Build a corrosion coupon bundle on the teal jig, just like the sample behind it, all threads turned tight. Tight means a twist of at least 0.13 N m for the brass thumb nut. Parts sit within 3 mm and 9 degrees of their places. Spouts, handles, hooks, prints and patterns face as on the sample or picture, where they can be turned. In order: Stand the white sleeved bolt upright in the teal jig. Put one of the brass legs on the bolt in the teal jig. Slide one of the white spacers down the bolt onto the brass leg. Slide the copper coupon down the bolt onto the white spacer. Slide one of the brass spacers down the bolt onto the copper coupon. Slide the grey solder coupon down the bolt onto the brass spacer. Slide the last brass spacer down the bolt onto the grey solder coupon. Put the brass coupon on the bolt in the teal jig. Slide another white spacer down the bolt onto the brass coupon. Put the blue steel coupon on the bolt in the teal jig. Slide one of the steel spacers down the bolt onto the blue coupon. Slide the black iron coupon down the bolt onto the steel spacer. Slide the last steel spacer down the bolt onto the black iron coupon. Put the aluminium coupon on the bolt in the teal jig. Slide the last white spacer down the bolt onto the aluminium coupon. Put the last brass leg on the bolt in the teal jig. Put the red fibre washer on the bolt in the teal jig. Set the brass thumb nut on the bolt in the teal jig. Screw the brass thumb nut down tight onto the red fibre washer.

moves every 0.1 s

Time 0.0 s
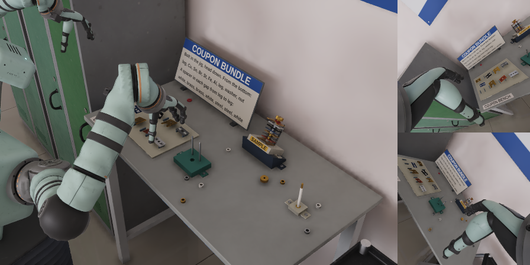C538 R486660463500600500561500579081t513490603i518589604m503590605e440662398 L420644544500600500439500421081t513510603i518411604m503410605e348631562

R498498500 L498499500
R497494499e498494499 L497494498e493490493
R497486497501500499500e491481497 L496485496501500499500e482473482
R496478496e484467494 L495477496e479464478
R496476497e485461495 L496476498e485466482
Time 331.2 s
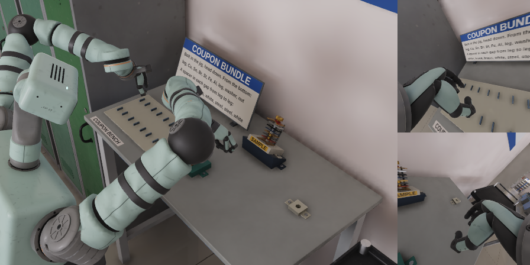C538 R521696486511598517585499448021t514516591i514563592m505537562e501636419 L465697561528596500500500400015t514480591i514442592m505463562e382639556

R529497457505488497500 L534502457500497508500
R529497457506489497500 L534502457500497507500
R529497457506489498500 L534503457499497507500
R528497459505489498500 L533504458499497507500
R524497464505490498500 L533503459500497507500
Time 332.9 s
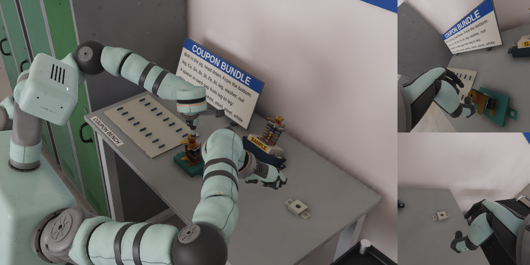C538 R545695453508593537598500478021t514516591i514563592m505537562e504650368 L500702517500600500512500401015t514480591i514442592m505463562e434641518

R497497502 L497498502
L497499502
R498498501
hold
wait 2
Lt501502504i500496506m500500505
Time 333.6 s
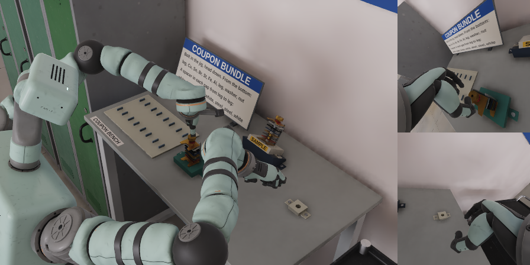C538 R545695454508593537598500478021t514516591i514563592m505537562e504650369 L500702517500600500512500401015t514480591i514442592m505463562e433641518

Lt501511511i501486512m499495521
Lt500522513i501475512m499475538
Lt501526509i504477507m499455537
Lt499520503i505483501m499456522
Lt498511499m502468506
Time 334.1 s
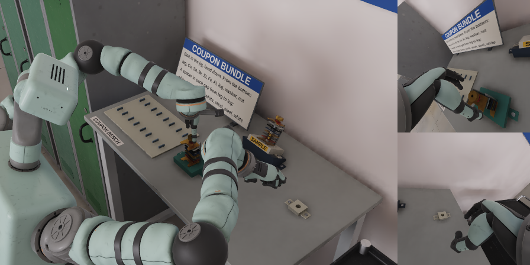C538 R545695454508593537598500478021t514516591i514563592m505537562e504650369 L500702517500600500512500401074t515506604i517414605m504426605e433641518

Lt498505499i503497499m502484500
hold
hold
hold
R497498500 L497498500 B501500500
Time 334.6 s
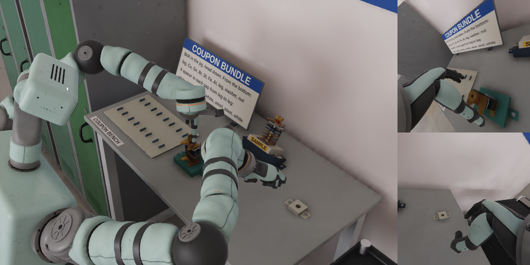C538 R545695454508593537598500478021t514516591i514563592m505537562e504650369 L500702517500600500512500401081t513511603i520411604m505411605e433641518

R495498500 L495498500 B503499500
R493498499 L493499500 B505497500
R492499499 L492499499 B506496500
R491499498 L491499498 B508496500
R488498498 L488498498 B510495500
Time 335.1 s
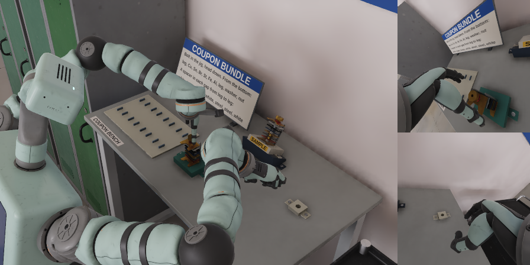C538 R545695453509593537597500478021t514516591i514563592m505537562e506650368 L500702517500600500512500401081t513511603i520411604m505411605e435640520

R485498499 L485498499 B511494500
R485498498 L485499499 B512494500
R485498497 L484499498 B513494500
R484498498 L484498498 B514493500
R483498498 L484498497 B514493500
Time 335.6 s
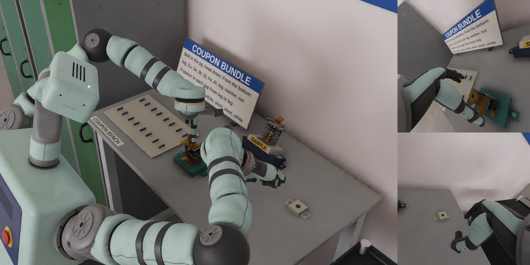C538 R545695454509593537598500478021t514516591i514563592m505537562e513650368 L500702518500600500512500401081t513511603i520411604m505411605e438636525

R484499497 L484498497 B514493500
R484498497 L484499498 B513493500
R484498498 L484499498 B512493500
R486498498 L485498498 B511494500
R487498498 L487498498 B511495500
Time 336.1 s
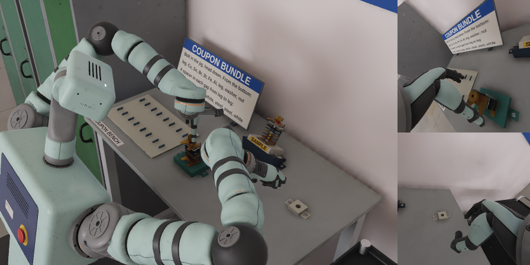C538 R545695453509593537598500478021t514516591i514563592m505537562e520650368 L500702517500600500512500401081t513511603i520411604m505411605e441634530

R488498499 L489499499 B509495500
R491498499 L491499500 B507496500
R493498499 L492498499 B506497500
R494498499 L494498498
B501499500
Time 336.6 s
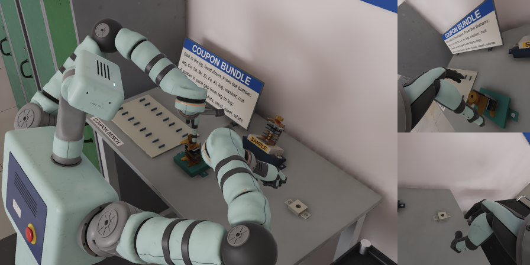C538 R545695454508593537598500478021t514516591i514563592m505537562e524650368 L500702517500600500512500401081t513511603i520411604m505411605e444632532

L497498500
L498498500
hold
hold
hold
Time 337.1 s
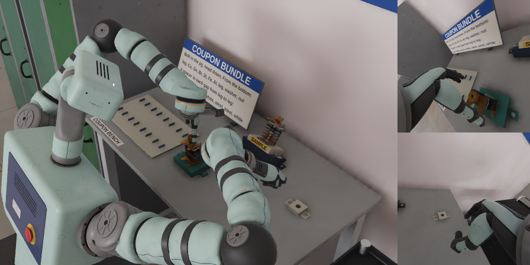C538 R545695454508593537598500478021t514516591i514563592m505537562e524650368 L500702517500600500512500401081t513511603i520411604m505411605e444633531

hold
L498499499
L498500499
hold
hold
hold
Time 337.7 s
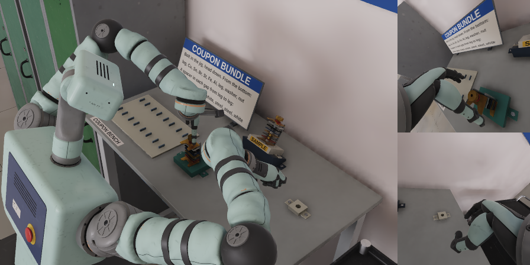C538 R545695454508593537598500478021t514516591i514563592m505537562e524650368 L500702517500600500512500401081t513511603i520411604m505411605e444633531

L498499500500487500500t500494501i500510501m500506500
L498499500500473500500t500489501i500516501m500512500
L499499500500461500500t500487501i500515501m500512500
L499498500500453500500t500487500i500513500m500512500
L499499501500449500500t500488500i500513500m500512500
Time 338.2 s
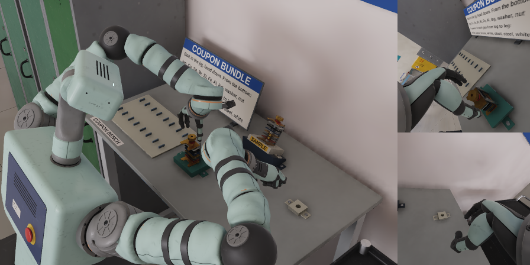C538 R545695453508593537598500478021t514516591i514563592m505537562e524650368 L500702517500600500563500422060t513498604i520428605m505423605e450636526

L498499501500449500500t500487500i500511500m500512500
L498499500500450500500t500488500i500505500m500512500
L498499500500450500500t500495500i500503500m500505500
L498499500500450500500t500497500m500505500
L498499501500449500500t500501500i500501500m500501500
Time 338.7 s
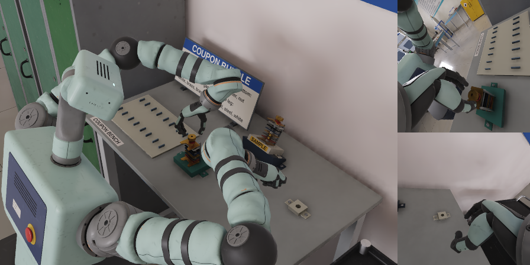C538 R545695454508593537598500478021t514516591i514563592m505537562e524650368 L500702517500600500600500509035t513485604i520438605m505437605e454646532

L498499501500449500500t500491499i499505500m500505499
L497499500500449500500t500499500i500501500m500501500e484527539
L497499500500449500500t500493499i500503499m500504499
L498499500499449500500t500502500i500498500m500499500
L498499500499449499500
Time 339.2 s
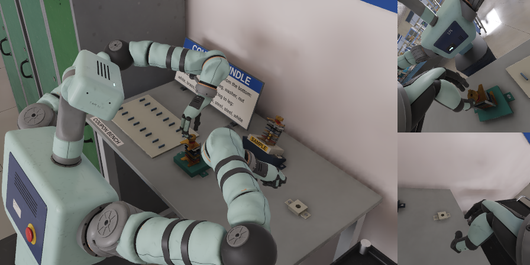C538 R545695454508593537598500478021t514516591i514563592m505537562e524650368 L500702517499600500549500587026t513480604i520441605m505441605e444658552

L498499500500449499500m500498501
L498498500500449499500
L499498499500448499500
L499498499500448499500
L499498499500450499500
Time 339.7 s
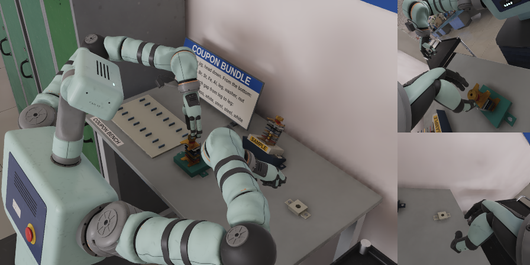C538 R545695454508593537598500478021t514516591i514563592m505537562e524650368 L500702518499600501454499589031t513482604i520439605m505439605e424658565

L499498499499458498500e477482501
L498498498499468498500
L498498498500482499500
L499499499500494500500
hold
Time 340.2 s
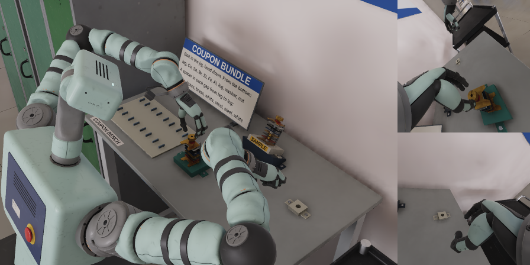C538 R545695454508593537598500478021t514516591i514563592m505537562e524650368 L500702517500600500418500557031t513482604i520439605m505439605e416651564

hold
hold
hold
L499498499
L499498498
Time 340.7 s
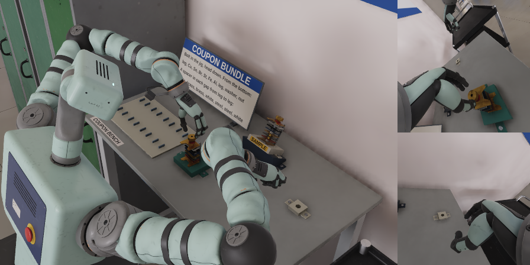C538 R545695454509593537598500478021t514516591i514563592m505537562e524650368 L500702517500600500418500557031t513482604i520439605m505439605e416651564

hold
hold
hold
L498504500
L498509500
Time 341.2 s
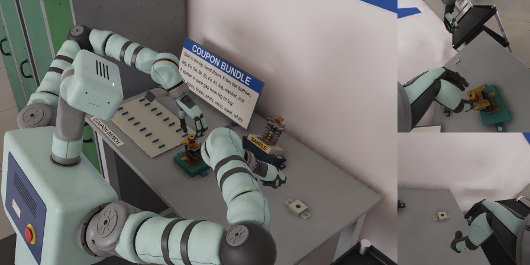C538 R545695454508593537598500478021t514516591i514563592m505537562e524650368 L500704517500600500418500557031t513482604i520439605m505439605e417652564

L499510501
L499509501
L499505500
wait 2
Lt500498500i500502500m500503500
Lt500496500i500504500m500505500
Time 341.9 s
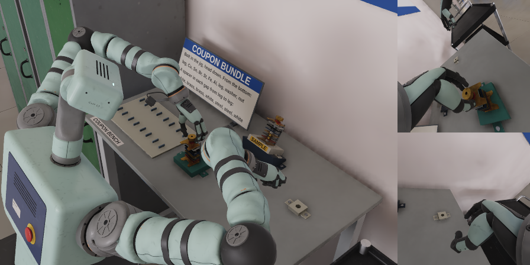C538 R545695454508593537598500478021t514516591i514563592m505537562e524650368 L500707517500600500418500557031t513482604i520439605m505439605e417653565

Lt500496500i500504500m500505500
Lt500496500i500504500m500506500
Lt500496500i500504500m500506500
Li500504500m500506499
Lt500502500i500505500m500500499
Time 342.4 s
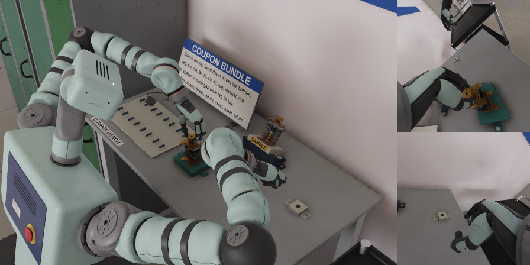C538 R545695454508593537598500478021t514516591i514563592m505537562e524650368 L500707517500600500418500557021t513479604i520445605m505446606e417653565

Li500505500
Lt500496499i500501500m500503499
Lt501489498i500501499m500506499
hold
Lt500492499m500504499
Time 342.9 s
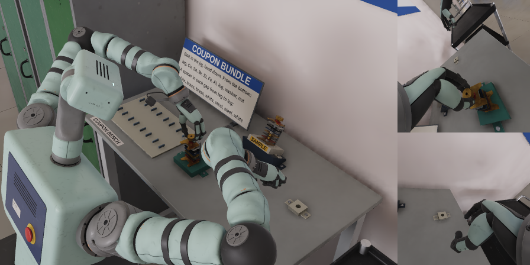C538 R545695454508593537598500478021t514516591i514563592m505537562e524650368 L500707517500600500418500557019t513478604i520446605m506447606e417653565

Lt500492498i499503499m499506498
Lt500491498i499504499
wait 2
Lt500490498m500507497
L499499500
hold
Lt500489497
Li500504499
hold
L499499500
L499499500500507500500t500488497m500507497
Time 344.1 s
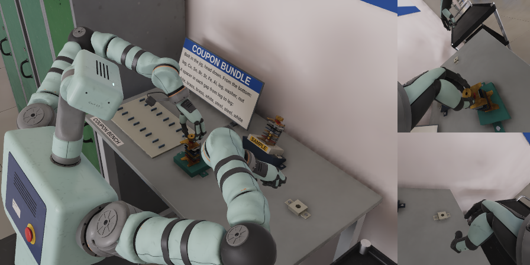C538 R545695454508593537598500478021t514516591i514563592m505537562e524650368 L500707517500600500419500558018t513478604i520447605m505447605e417653565

L499499500500520500500i499505499
L499500500500534500500
L499500500500545500500t500487497m500508497
L499499500500551500500t500487496i499505498
L499499499500553500500
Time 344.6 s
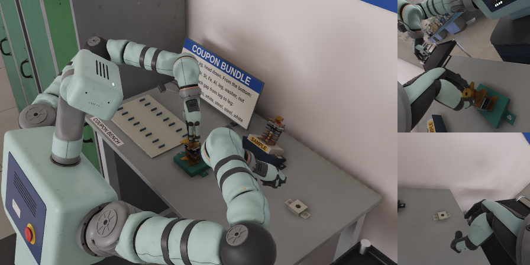C538 R545695454509593537598500478021t514516591i514563592m505537562e524650368 L500707517500600500481500598018t513478604i520447605m506447605e427661564

L499499499500553500500
L499499499500553500500
L499499499501553500500
L499499499501554500500
L499499500501554500500
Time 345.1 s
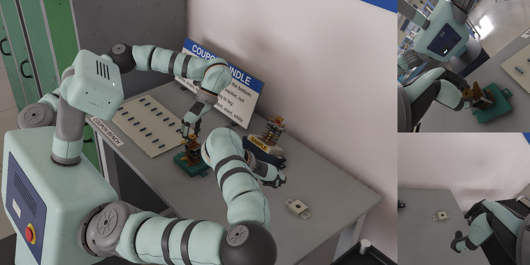C538 R545695454509593537598500478021t514516591i514563592m505537562e524650368 L500707517500600499573501568018t513478604i520447605m506447605e447659550

L499499500501553499500
L498499500501553499500
L498499500502553500500
L498499501502553500500
L498498501502554499500
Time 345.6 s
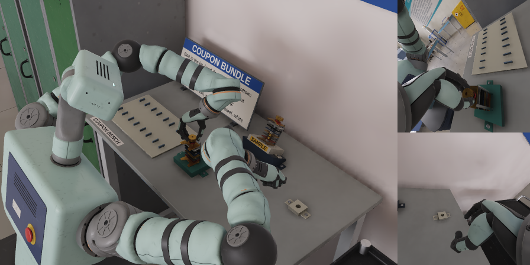C538 R545695453508593537598500478021t514516591i514563592m505537562e524650368 L500707517500600499597500475018t513478604i520447605m506447605e456647531

L498499501501554499500
L499499501501553499500
L499498501501553499500
L499498501501553500500
L499499501500552500500
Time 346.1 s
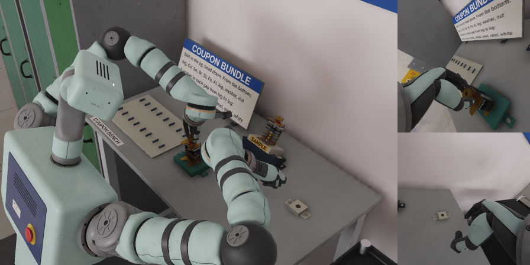C538 R545695454508593537598500478021t514516591i514563592m505537562e524650368 L500707517500600500530500404018t513478604i520447605m506447605e449637529

L498499500500552500500
L498498500500552499500
L498498500499552499500
L499499500499552500500
L499499500500552500500
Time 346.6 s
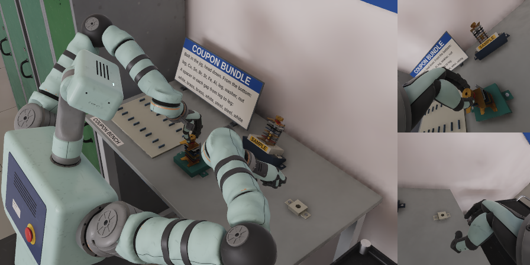C538 R545695454508593537598500478021t514516591i514563592m505537562e524650368 L500707517500600500435500424018t513478604i520447605m506447605e435634543

L499499501500552500500i499504499m499509496
L499498501499552500500
L498499501499548500500
L499499501499539499500
L500498501499526499500
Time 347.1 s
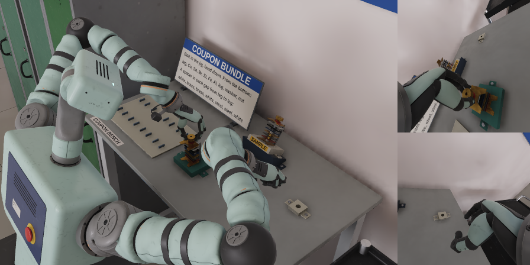C538 R545695454508593537598500478021t514516591i514563592m505537562e524650368 L500707517501600501400501500018t513478604i519447605m505447605e419643559

L500498501499511500500
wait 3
Lt500493498i500502499m500504498
Lt501500500i500501500m500501500
Lt500501500i500499500m500499500
Lt500501500i500498500m500498500
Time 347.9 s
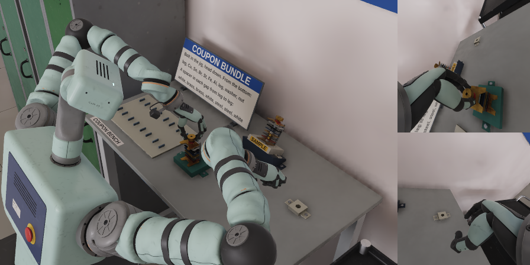C538 R545695454508593537598500478021t514516591i514563592m505537562e524650368 L500707517500600500400500505021t514480604i520446605m505446605e418645560

Lt499502500i500497500m500498500
Lt500502500i500497500m500497500
Lt499504500i500495500m500494500
Lt499502500
Li500497500
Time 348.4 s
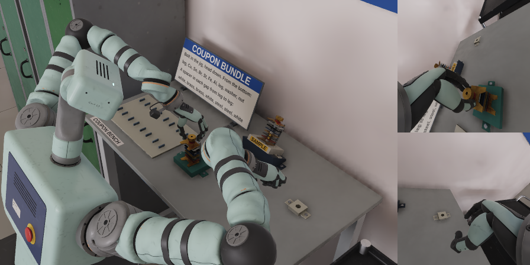C538 R545695454508593537598500478021t514516591i514563592m505537562e524650368 L500707517500600500400500505030t513483604i520440605m505439605e418645560

hold
Li500499500
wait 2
L499499500500487500500
L499499500500472500500
L498499499500460500500
L499498499500451500500
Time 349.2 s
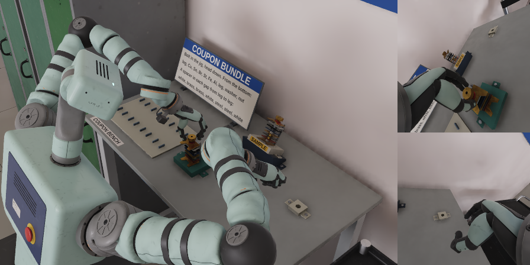C538 R545695454509593537598500478021t514516591i514563592m505537562e524650368 L500708517500600500405500468031t513483604i520439605m505439605e423641556

L500498499500447500500
L499499499501447500500
L499499500501447500500
L498498500501447500500
L498498500500447501500
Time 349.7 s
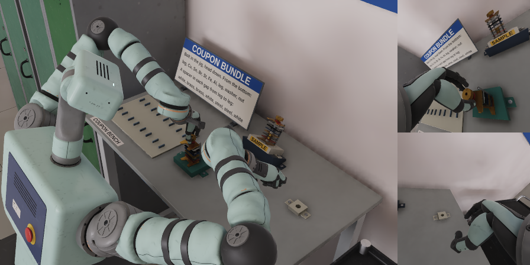C538 R545695454508593537598500478021t514516591i514563592m505537562e524650368 L500707517501600500476500403031t513483604i520439605m505439605e440635538

L498499500500447501500
L499499500500447500500
L499499499500447500500
L498499500500448500500
L498499500500448500500
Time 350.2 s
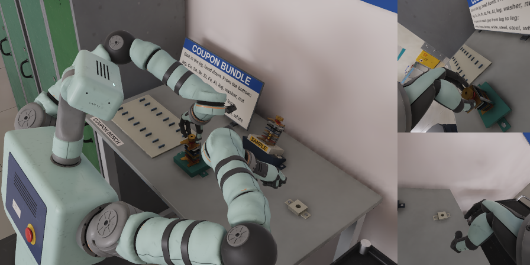C538 R545695454508593537598500478021t514516591i514563592m505537562e524650368 L500707517500600500570500429031t513483604i520439605m505439605e453640528

L498499500500448500500
L498499500500448500500
L498499500500448500500
L499499501500448500500
L498499501500448500500
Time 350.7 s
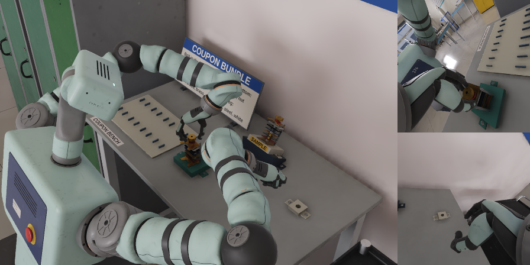C538 R545695454508593537598500478021t514516591i514563592m505537562e524650368 L500707517500600500598500521031t513483604i520439605m505439605e455651536

L497499501500448500500
L498499501499448500500
L498499500499447499500
L498499500500447499500
L498499500500447499500
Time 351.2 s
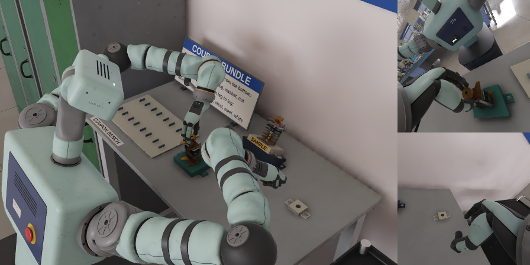C538 R545695454508593537598500478021t514516591i514563592m505537562e524650368 L500707517500600501535500594031t513483604i520439605m505439605e441662556

L498499500500447499500
L498498499499447499500
L499498499499447499500
L499498499500449499500
L499498499500456499500
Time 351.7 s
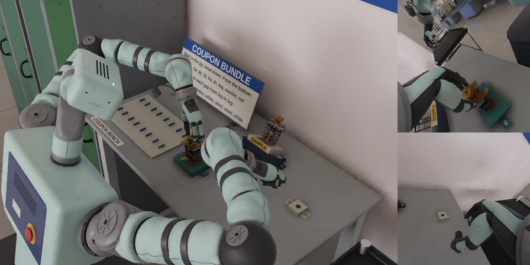C538 R545695454508593537598500478021t514516591i514563592m505537562e524650368 L500708518499600500440499580031t513483604i520439605m505439605e422660566

L499498498500466498500e486482498
L499498498500482499500
L499497499499494500500
hold
L499499500
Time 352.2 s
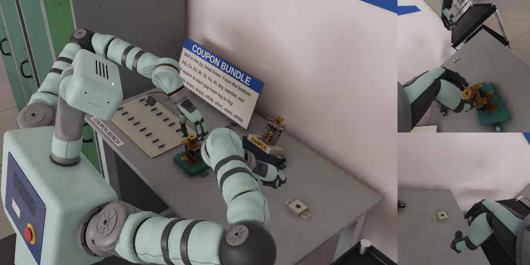C538 R545695454508593537598500478021t514516591i514563592m505537562e524649368 L500707517500600499418500557031t513483604i520439605m505439605e417655566

Lt500497500i500502500m500503500
Lt500495500i500504500m500505500
L498499499m500505500
Lt500496500i500504500m500505500
L499499500t500496500i500504500m500505500
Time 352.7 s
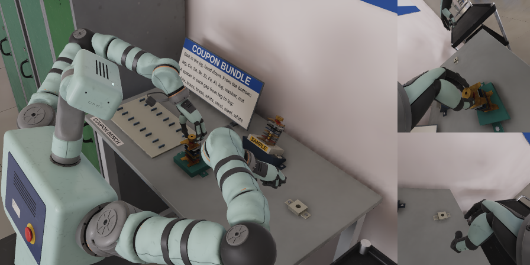C538 R545695454509593537598500478021t514516591i514563592m505537562e524649368 L500708517500600499418500557022t513478604i520443605m505444606e417655566

Lt500501500i500504500m500506500
Li500504500m500500499
Lt500496499i500501500m500502499
Lt501488497i500501499m500503498
Lt501483496i499503499m500506498
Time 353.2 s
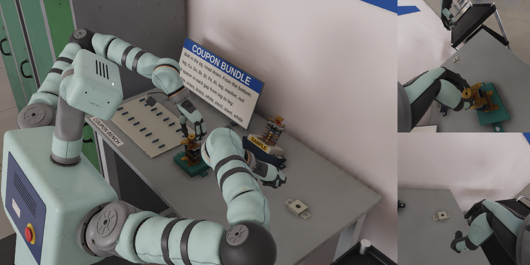C538 R545695454508593537598500478021t514516591i514563592m505537562e524649368 L500708517500600499418500557020t513478604i520446605m505446605e417655566

Lt501485496i499505498m500507497
Li499506498
Lt501488497i499507498
hold
hold
L499499500501513500500
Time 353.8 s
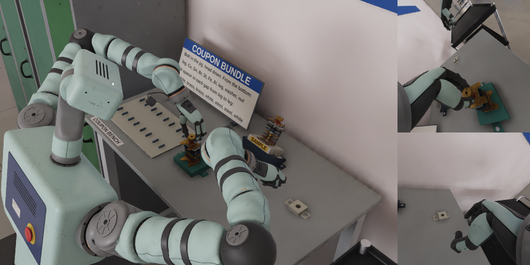C538 R545695454508593537598500478021t514516591i514563592m505537562e524649368 L500708517500600499418500557018t513476604i520445605m505446605e417655566

L499499500501528500500
L499499500500541500500
L499499500500549500500
L499499499500552499500
L499499499500553499500
